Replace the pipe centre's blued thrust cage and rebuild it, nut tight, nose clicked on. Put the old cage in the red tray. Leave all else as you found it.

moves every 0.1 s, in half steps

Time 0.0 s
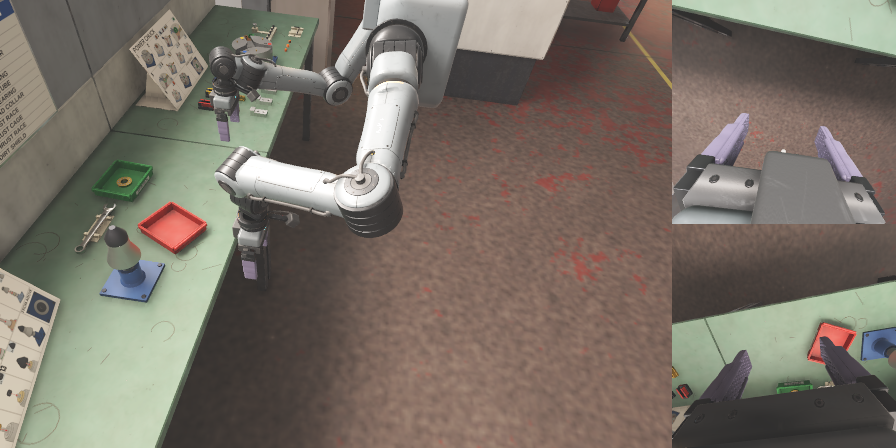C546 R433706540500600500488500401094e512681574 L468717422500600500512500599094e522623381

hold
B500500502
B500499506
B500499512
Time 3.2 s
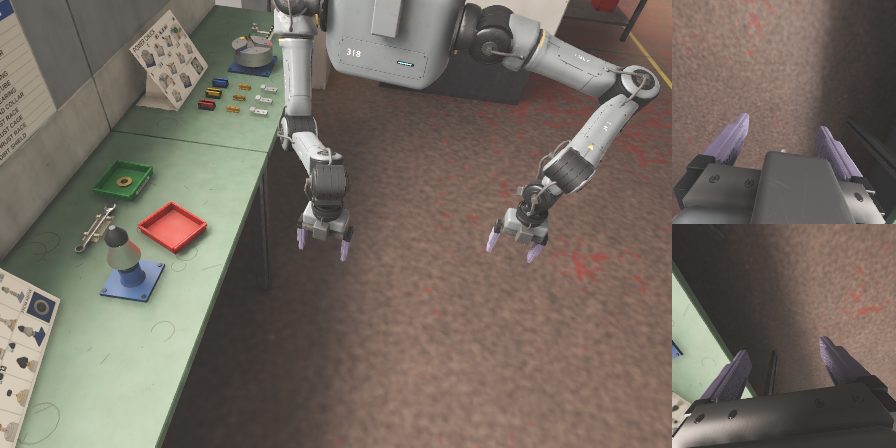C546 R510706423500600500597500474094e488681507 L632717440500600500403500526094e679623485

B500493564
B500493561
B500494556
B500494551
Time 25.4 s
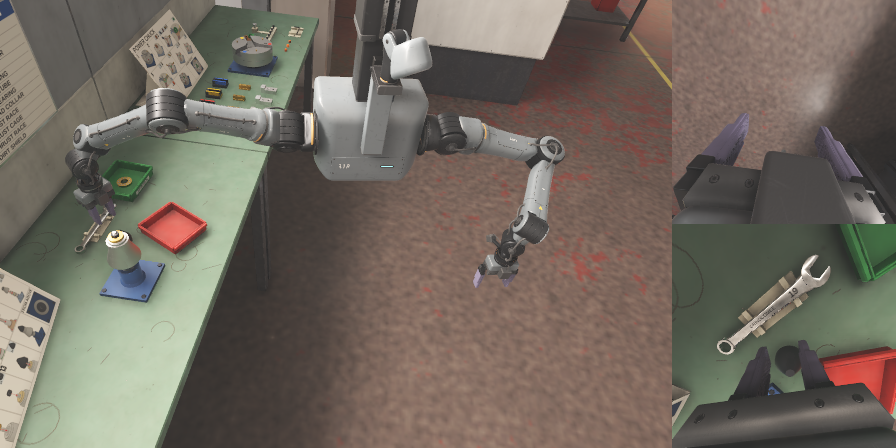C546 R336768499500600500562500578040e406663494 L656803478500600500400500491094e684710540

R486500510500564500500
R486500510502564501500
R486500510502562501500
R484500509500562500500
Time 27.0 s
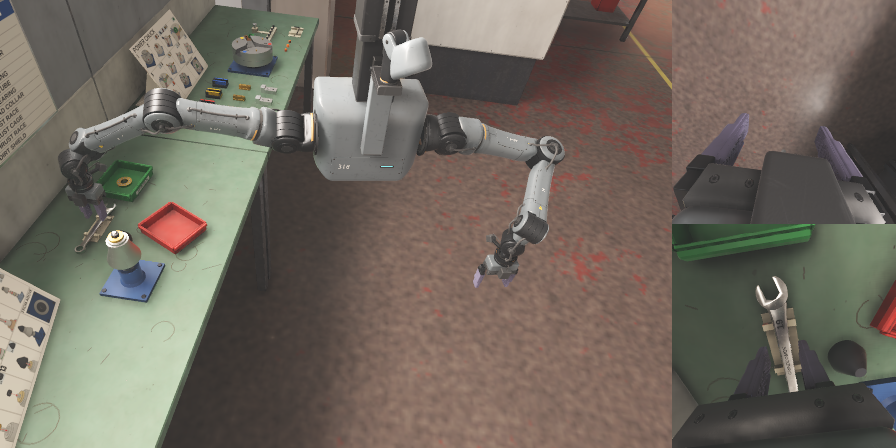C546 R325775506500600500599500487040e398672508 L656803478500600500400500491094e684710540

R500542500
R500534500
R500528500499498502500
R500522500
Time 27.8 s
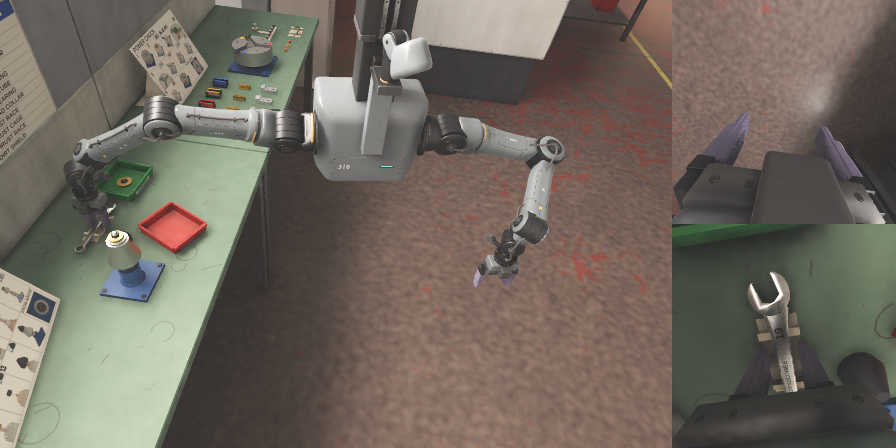C546 R325785506499600500599501487040e397677508 L656803478500600500400500491094e684710540

hold
hold
hold
hold
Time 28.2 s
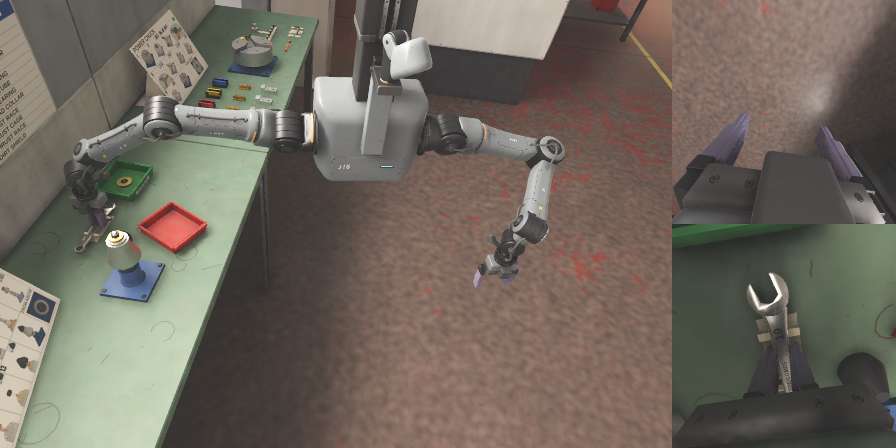C546 R325785506499600500599501488020e397678508 L656803478500600500400500491094e684710540

hold
hold
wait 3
R501470498
R502438497
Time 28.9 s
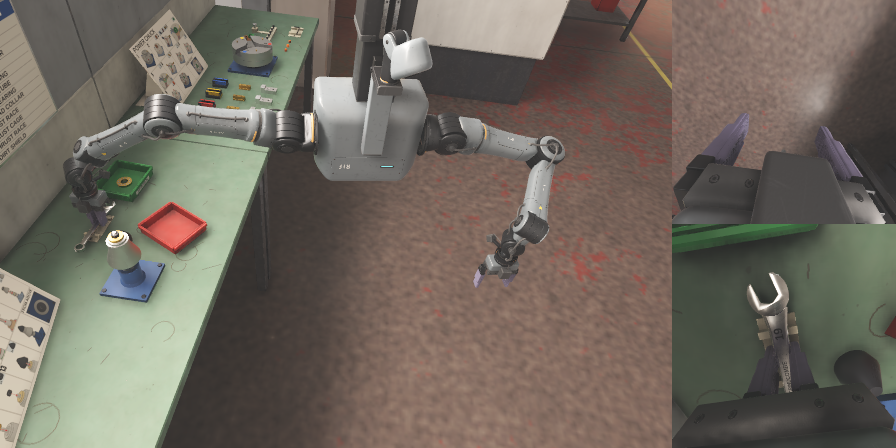C546 R325780506499600500599501487020e397676508 L656803478500600500400500491094e684710540

R501414491
R505406489501498498500
R510398482501494498500
R513396477500494500500
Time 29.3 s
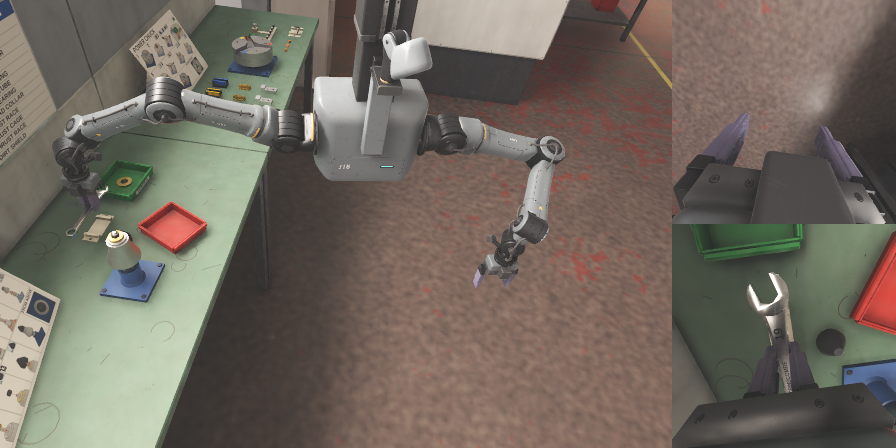C546 R326759503499600500600501490020e402662506 L656803478500600500400500491094e684710540

R516396472500494500500
R518400471501494498500
R522410464499492497500
R528422456499492497500
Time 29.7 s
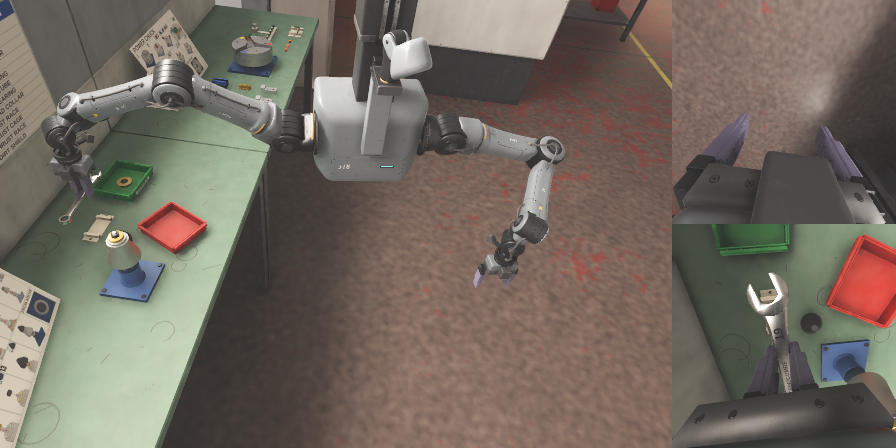C546 R331739496500600500600500495020e410649504 L656803478500600500400500491094e684710540

R535438446500494500500
R539450437500494500500
R544466428500494500500
R549478422500494500500
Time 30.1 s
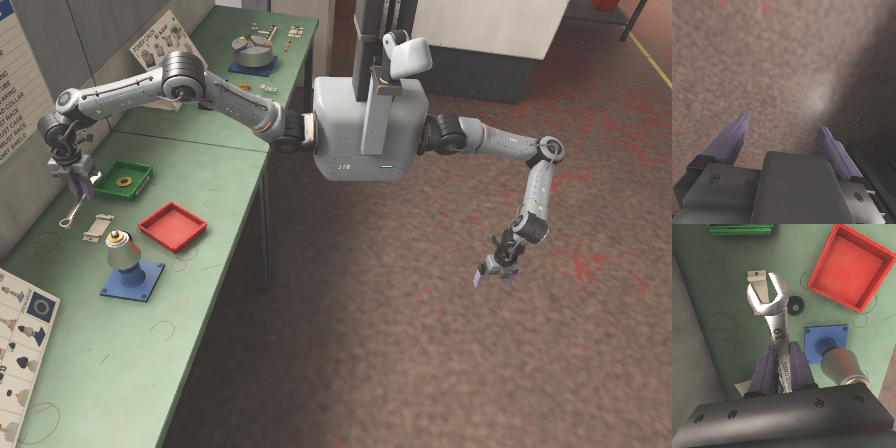C546 R340729481499600501600501500020e419641498 L656803478500600500400500491094e684710540

R554488414498494499500
R558496409498492499500e537488457
R558500409500492500500
R559500407501494498500
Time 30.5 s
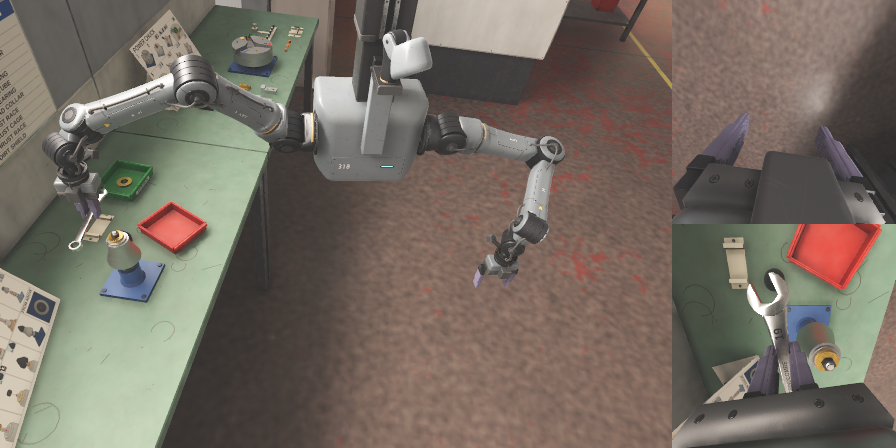C546 R353728461500600501600500505020e428638489 L656803478500600500400500491094e684710540

R559498407498494499500
R558498409498494499500
R558498409500494500500
R556500408500494500500
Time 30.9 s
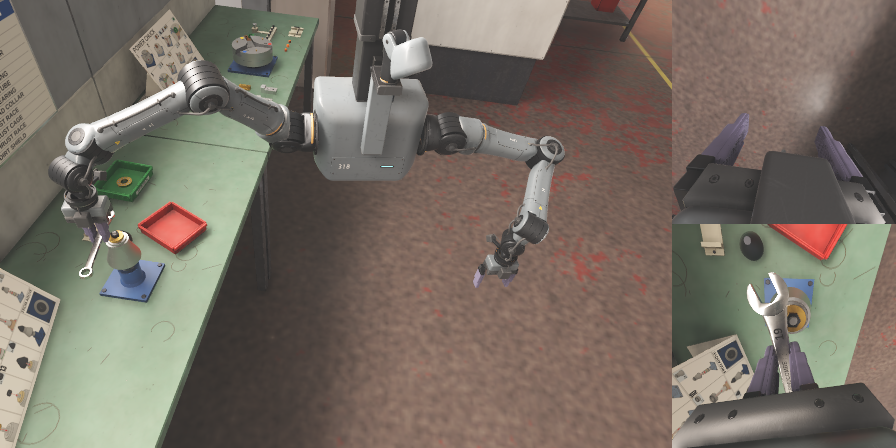C546 R366728441500600501600500510020e435637481 L656803478500600500400500491094e684710540

R555506412498494499500
R549512422498494499500
R531530451500496500500
R512542479
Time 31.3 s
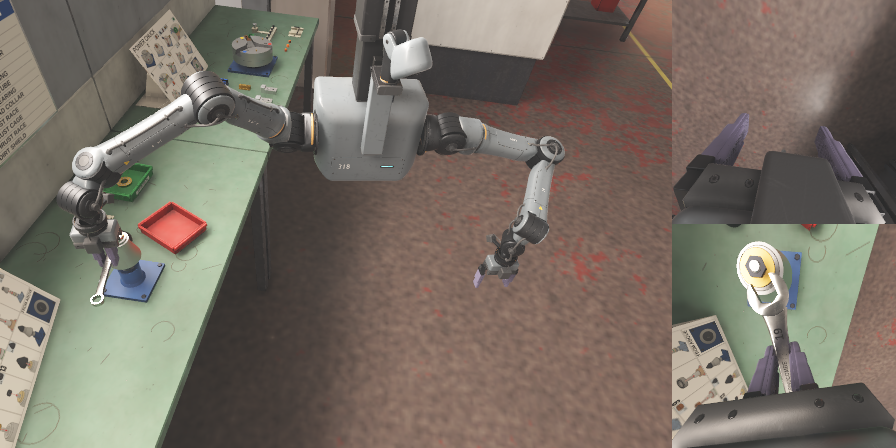C546 R375733427500600501599500513020e438640475 L656803477500600500400500491094e684710540

R503530495
R500510500
hold
hold
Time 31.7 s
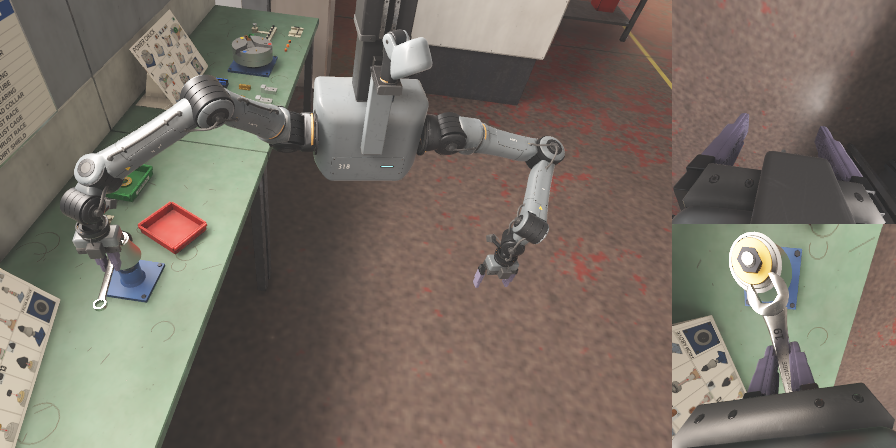C546 R375736426500600500599500513020e438641474 L656803478500600500400500491094e684710540

R495502507
R493504514
R493502514497500501500
R494500513
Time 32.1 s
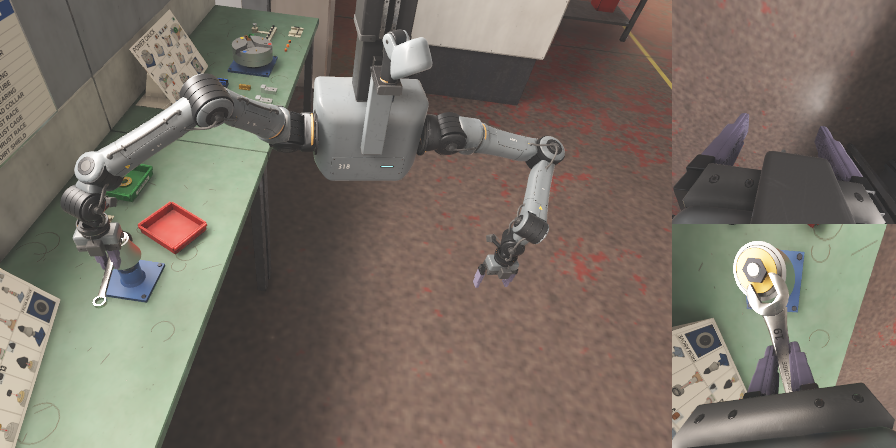C546 R373737429500600499599500513020e437641474 L656803478500600500400500491094e684710540

R494498513
R494500513
R494500513
R495498511
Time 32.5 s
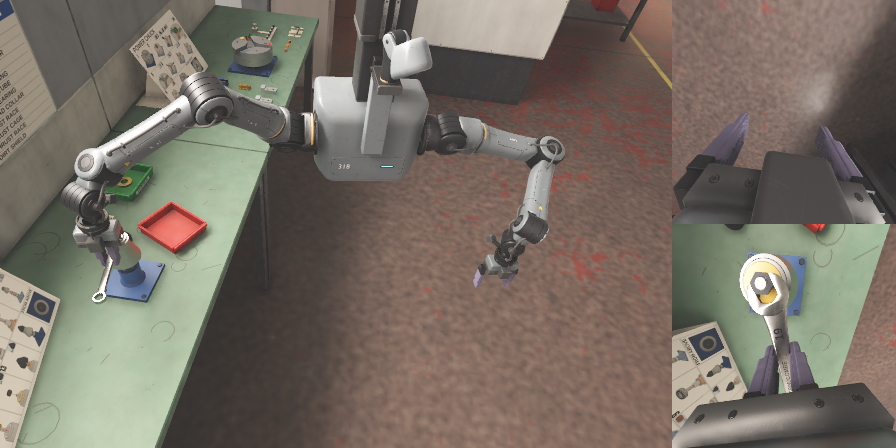C546 R372737432500600499599500513020e437640475 L656803478500600500400500491094e684710540

R497498508
hold
hold
hold
R509498501500488500500
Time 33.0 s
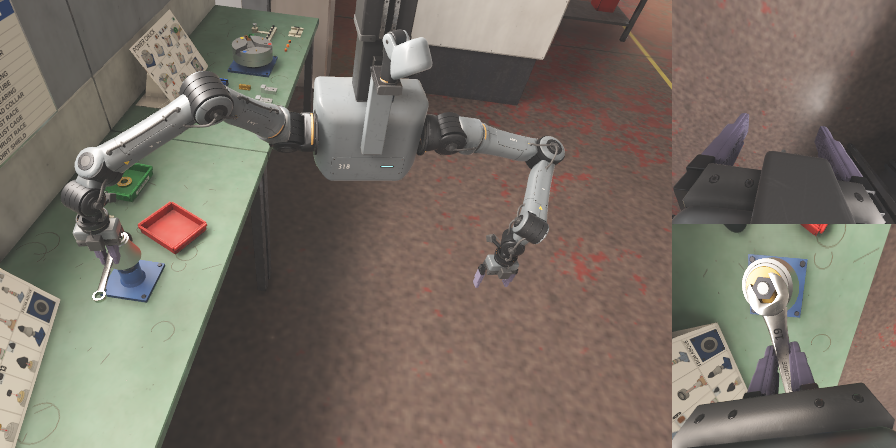C546 R372737433500600499599500513020e437640476 L656803478500600500400500491094e684710540

R519498504500474500500
R526498508501460498500
R530498513501454498500e532496481
R529498518501450498500e536496479
